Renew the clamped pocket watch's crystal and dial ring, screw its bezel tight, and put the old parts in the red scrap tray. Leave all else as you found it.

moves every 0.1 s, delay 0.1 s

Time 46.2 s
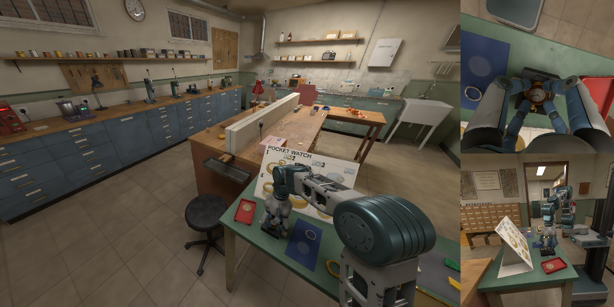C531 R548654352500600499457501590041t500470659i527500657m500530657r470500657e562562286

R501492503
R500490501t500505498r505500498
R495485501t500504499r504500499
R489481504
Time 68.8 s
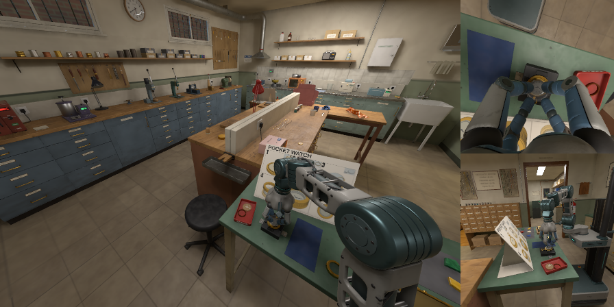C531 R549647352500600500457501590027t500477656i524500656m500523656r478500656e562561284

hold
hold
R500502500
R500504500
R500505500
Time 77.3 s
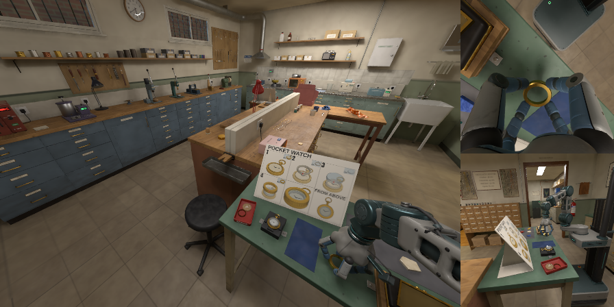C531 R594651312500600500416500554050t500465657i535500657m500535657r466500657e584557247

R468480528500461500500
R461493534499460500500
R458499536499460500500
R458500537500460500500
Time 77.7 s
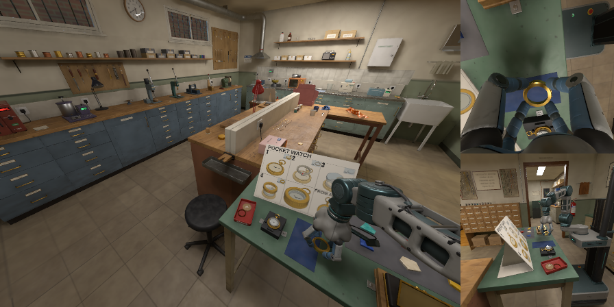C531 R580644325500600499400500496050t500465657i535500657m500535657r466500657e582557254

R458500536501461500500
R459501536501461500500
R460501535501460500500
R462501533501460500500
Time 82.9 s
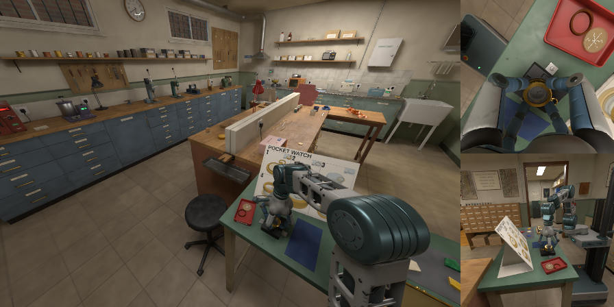C531 R549653352500600500573500569050t500465657i535500657m500535657r466500657e559561286

R502501500500552500500e497499500
R501501499500553500500
R501501499500553500500
R501501499500553500500
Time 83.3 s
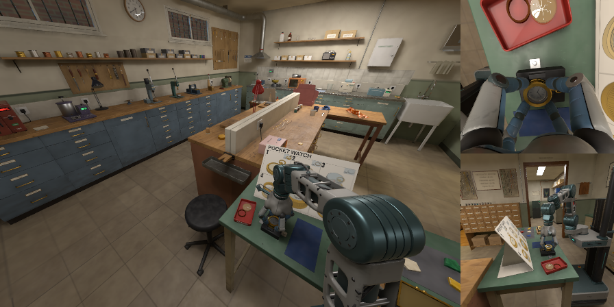C531 R548653352500600500600500497050t500465657i535500657m500535657r466500657e556561285

R501501499500553500500
R501501499500553500500
R501501499500553500500
R500501499500553500500
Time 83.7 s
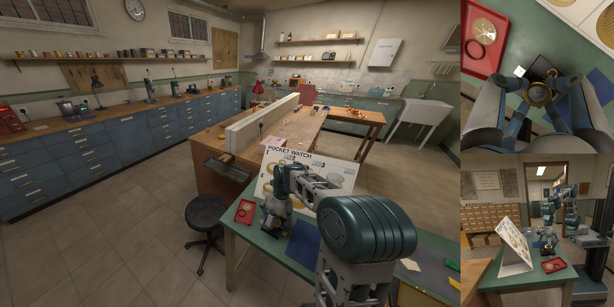C531 R549653352500600500568500427050t500465657i535500657m500534657r466500657e553560285

R500501499500549500500t500505499i491500497m500491497r510500497
R500501499500531500500t500502499i497500499m500497499r503500499
Rt500499500i501500500m500501500r499500500
Rt500497500i503500500m500503500r497500500
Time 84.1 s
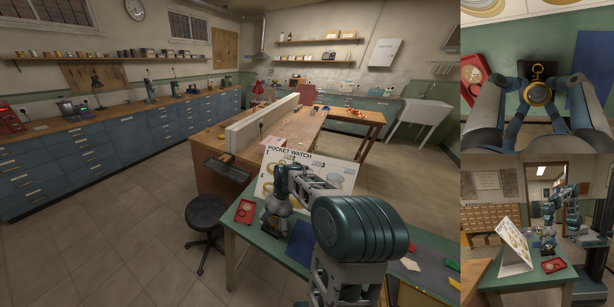C531 R548653352500600500518500402052t500464657i536500657m500535657r465500657e550560285

Rt500495500i505500500m500505500r495500500
Rt500495500i506500500m500506500r493500500
Ri503500500r495500500
hold
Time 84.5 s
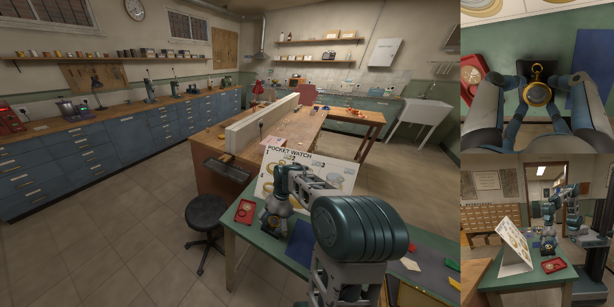C531 R548653352500600500518500402062t500459657i541500657m500540657r459500657e550560285

hold
hold
R501500500500497500500
R501500500500478500500
R500500500500458500500
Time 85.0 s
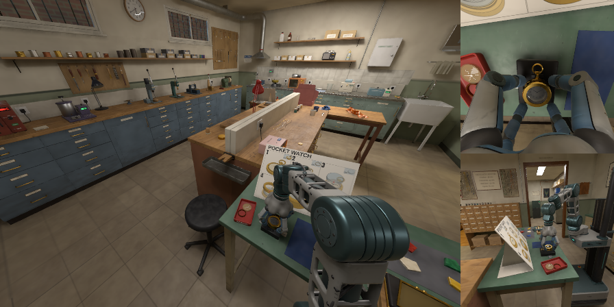C531 R548653352500600500524500403065t500458657i542500657m500542657r458500657e550560285

R500499500500450500500
R500500500500449500500
R500500500500448500500
R501500500500448500500
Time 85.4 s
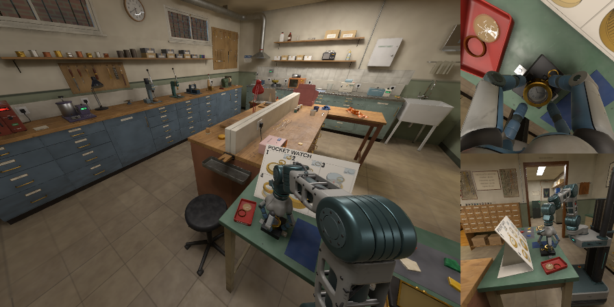C531 R548653352500600500584500445065t500458657i542500657m500542657r458500657e553560285

R501500500500448500500
R500500500500448500500
R500500500500448500500
R500500500500448500500
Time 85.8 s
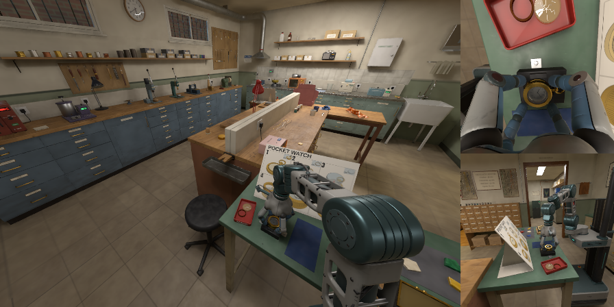C531 R548653352500600500598500521065t500458657i542500657m500542657r458500657e556560285

R500500500500448500500
R500500500500448500500
R500500500500448500500
R500500500500448500500
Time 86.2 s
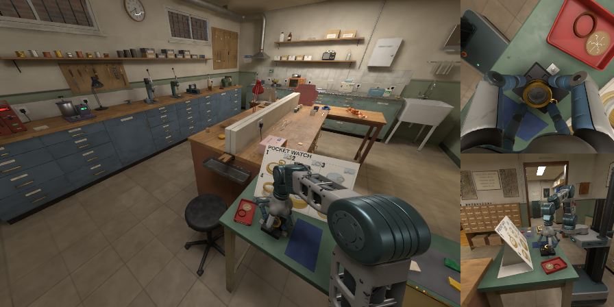C531 R548653352500600500554500584065t500458657i542500657m500542657r458500657e559561285

R500500500500448500500
R500499500500448500500
R501499500500448500500
R500500500500448500500
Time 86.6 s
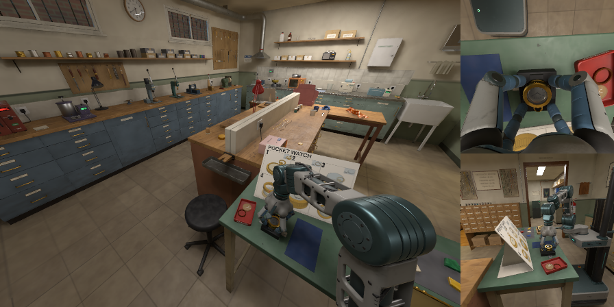C531 R548653352500600500478500597065t500458657i542500657m500542657r458500657e561561286

R500500500500449499500
R500500500500449499500
R500500500500448500500
R500500500500448500500
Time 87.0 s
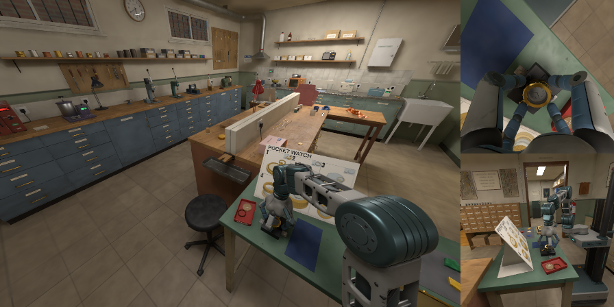C531 R549653352500600500415500553065t500458657i542500657m500542657r458500657e563562286

R500500500500448500500
R500500500500448500500
R501500500500448500500
R500500500500448500500
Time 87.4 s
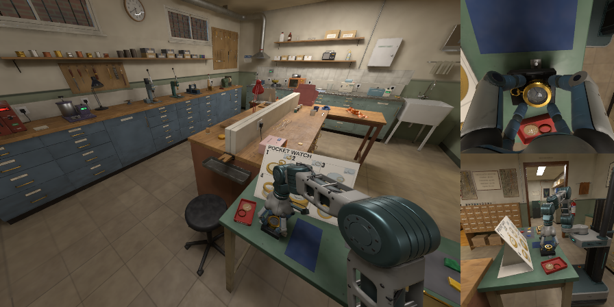C531 R548653352500600500403500477065t500458657i542500657m500542657r458500657e565563286

R500500500500448500500
R500500500501448500500t500505500i495500500m500495500r505500500
R500500500501448500500
R500499500500452500500t500505500i495500500r505500500
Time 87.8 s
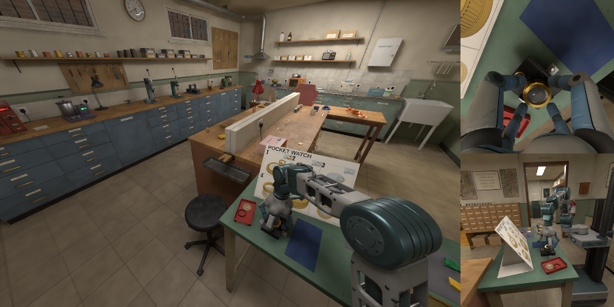C531 R548653352500600500448500415060t500460657i540500657m500540657r460500657e566564286

R500499500500470500500t500505500i495500500m500496500r505500500
Rt500505500i495500500m500496500r505500500
Rt500499500i501500500m500496500r505500500
Rt500502499i496500499m500497499r504500499
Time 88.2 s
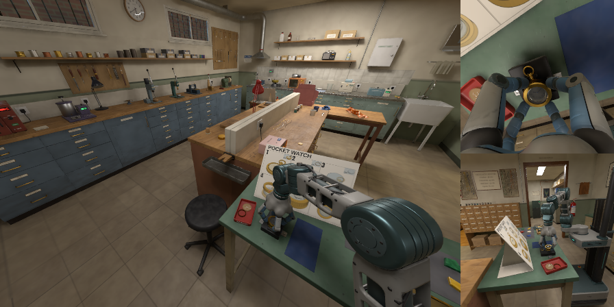C531 R548653352500600500481500402053t500464658i536500658m500536658r464500658e567564286

Rt500506498i491500497m500492497r508500497
Rt500509497i486500495m500488496r512500495
hold
R500500500i488500496
R500500500500503500500
R500500500500521500500
R500500500500541500500
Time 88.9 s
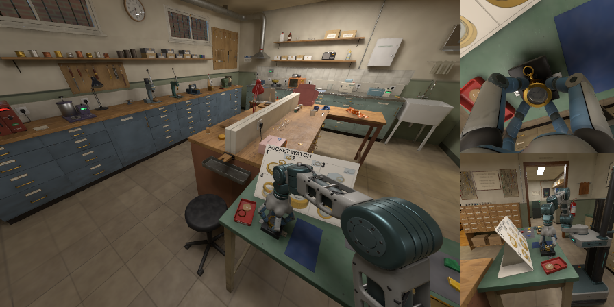C531 R548653352500600500479500402050t500466657i535500657m500535657r466500657e567564286

R500500500500551500500
R500500500500552500500
R500500500500552500500
R500500500500552500500
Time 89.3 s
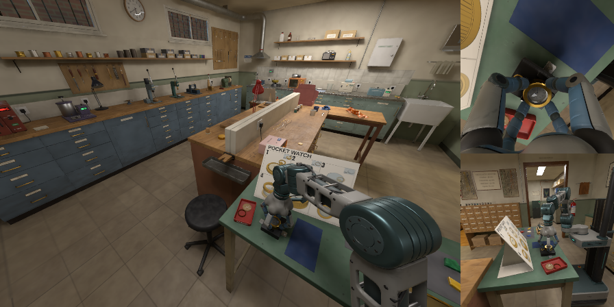C531 R548653352500600500422500438050t500466657i535500657m500535657r465500657e566564286

R500500500500552500500e499500500
R500500500500552500500
R501500500500552500500
R501500500500553500500
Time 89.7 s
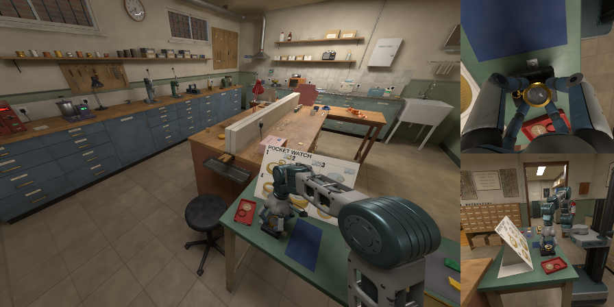C531 R548653352500600500401500512050t500466657i535500657m500535657r465500657e565563286

R501500500500552501500
R500500500500552501500
R500500500499552500500
R500500500499552500500
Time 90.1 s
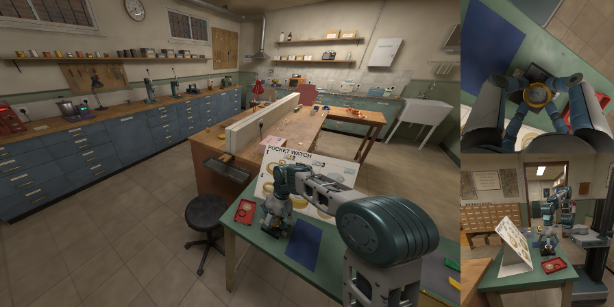C531 R548653352500600500439500579050t500466657i535500657m500535657r466500657e563562286

R501500500500552500500
R501500500500552500500
R501500500500552500500
R500500500500552500500
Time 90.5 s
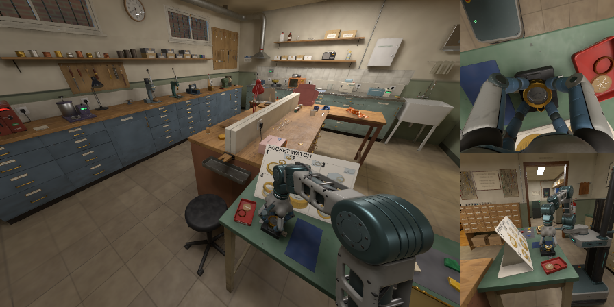C531 R549653352500600500513500599050t500466657i535500657m500535657r466500657e561562286

R500500500500552500500
R500500499500552500500
R501500499500552500500
R501500499500552500500
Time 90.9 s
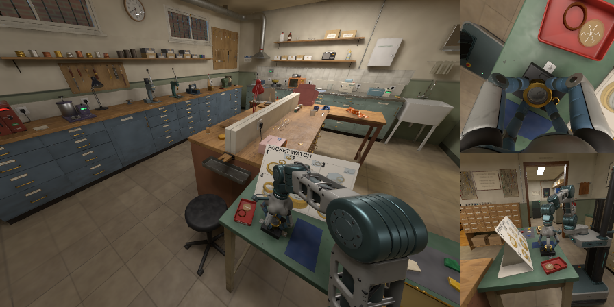C531 R549653352500600500579500561050t500466657i535500657m500535657r466500657e558561286

R500500500500552500500
R500500500500552500500
R500500499501552500500
R500500499501552500500
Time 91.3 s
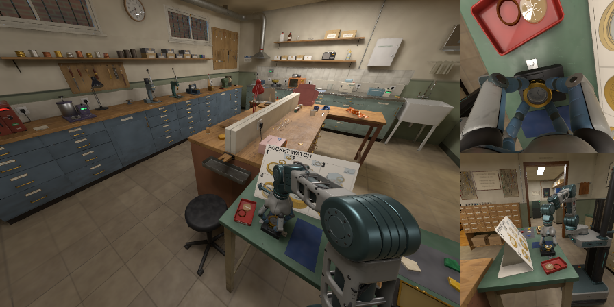C531 R549653352500600500599500487050t500466657i535500657m500535657r466500657e555561286

R500500499500552500500
R500500500500552500500e496500501
R500500500500552500500
R501500500500548500500t500505498i491499497m500491497r509499497
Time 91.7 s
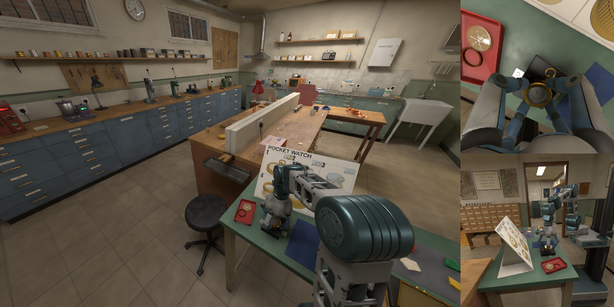C531 R549653352500600500560500420050t500466657i535500657m500535657r466500657e552560285

R500500500500530500500t500502499i497500499m500497499r503500499
R500499500500511500500t500499500i501500500m500501500r499500500
Rt500497500i503500500m500503500r497500500
R500500500t500495500i505500500m500505500r495500500
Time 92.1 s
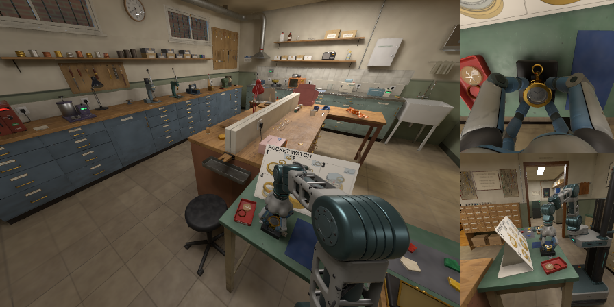C531 R548653352500600500517500402052t500465657i536500657m500536657r464500657e550560285

Rt500494500i506500500m500506500r494500500
Ri504500500m500504500r496500500
hold
hold
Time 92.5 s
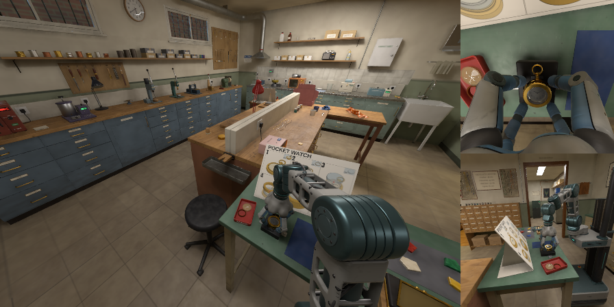C531 R549653352500600500518500402065t500458657i542500657m500542657r458500657e550560285

hold
R500500500500496500500
R500500500500478500500
R500500500500459500500
R501500500500450500500
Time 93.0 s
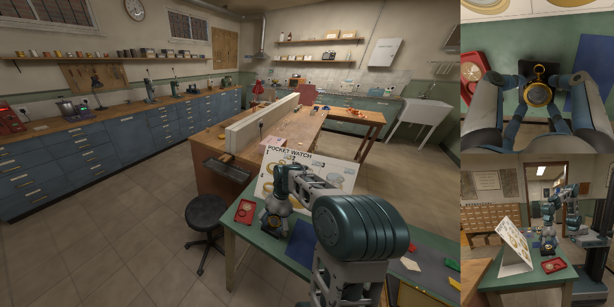C531 R548653352500600500531500405065t500458657i542500657m500542657r458500657e551560285

R501500499500448500500
R500500499500448500500
R500499500500448500500
R500499501500448500500
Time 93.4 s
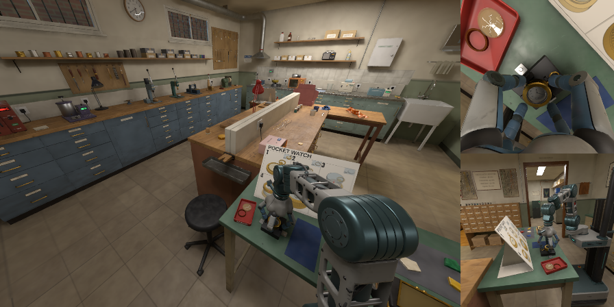C531 R549653352500600500589500454065t500458657i542500657m500542657r458500657e554560285

R500500500500448500500
R500500500500448500500
R500500500500448500500
R500500500500448500500
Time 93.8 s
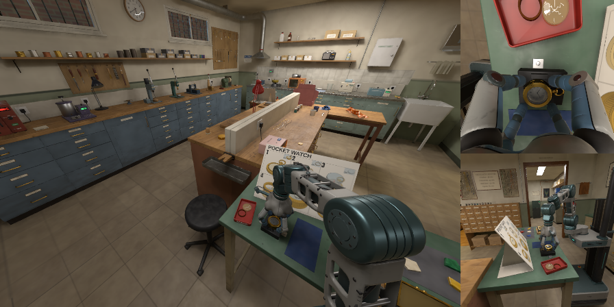C531 R548653352500600500595500531065t500458657i542500657m500542657r458500657e557561286

R500500500500448500500
R500500500500448500500
R501500500499448500500
R501500500499448500500
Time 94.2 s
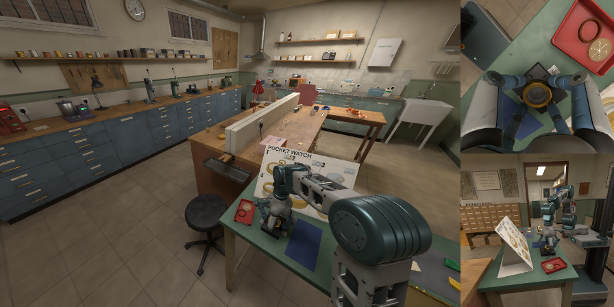C531 R548653352500600501545499589065t500458657i542500657m500542657r458500657e560561286

R500500500500448500500
R500500500501449500500
R500500500500449500500
R500500500500448500500
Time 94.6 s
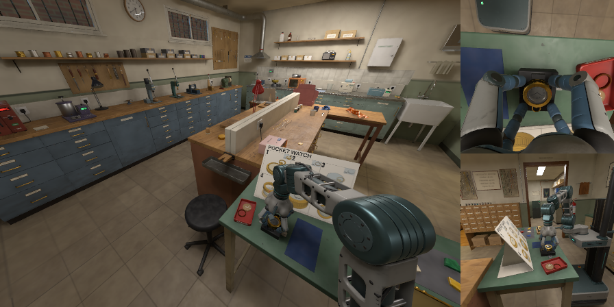C531 R549653352500600500469500595065t500458657i542500657m500542657r458500657e562562286

R500500500500448500500
R500499500500448500500
R500500500500448499500
R500500500500448499500
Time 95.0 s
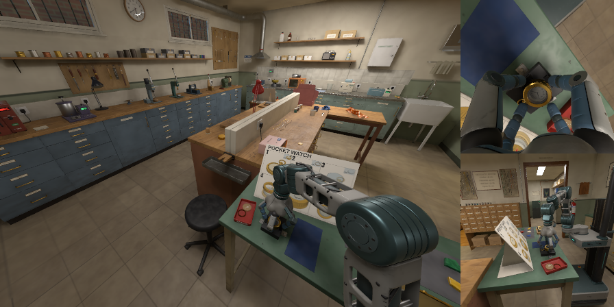C531 R549653352500600500411500545065t500458657i542500657m500542657r458500657e564563286

R500499499500448500500
R500500499500448500500
R500500500500448500500
R500500500500448500500
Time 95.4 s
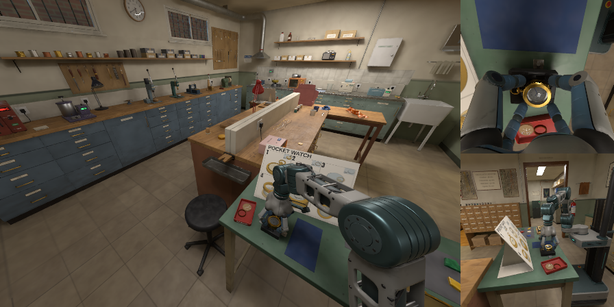C531 R549653352500600500405500468065t500458657i542500657m500542657r458500657e565564286

R500500500500448500500t500504500i496500500m500495500r504500500
R500500500501448500500
R500500500501452500500i496500500r504500500
R500500500500470500500t500504500i496500500m500495500r504500500
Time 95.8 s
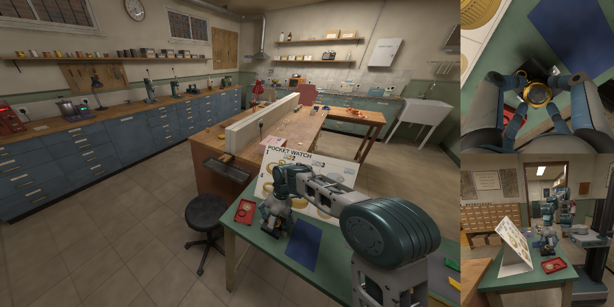C531 R549653352500600500456500410059t500461657i539500657m500539657r461500657e567564286

Ri496500500r504500500
Rt500504500i496500500m500495500r504500500
Rt500499500i500500501m500499500r499500500
Rt500502499i495500498m500495498r504500498
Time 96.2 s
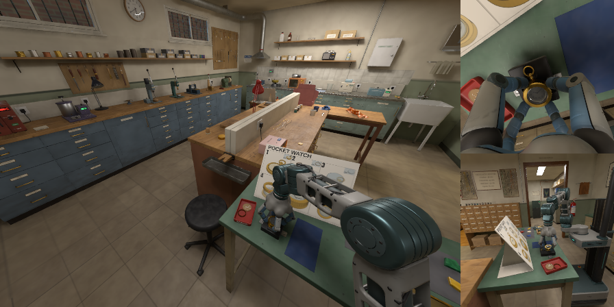C531 R549653352500600500481500402053t500464657i536500658m500536658r464500657e567565286

R500500500500500500500t500505499i490500497m500490497r509500497
Rt500508498i487500495m500487495r513500496
Rt500507498i488500496
R500499500500504500500m500488496r511500497
R500499500500522500500
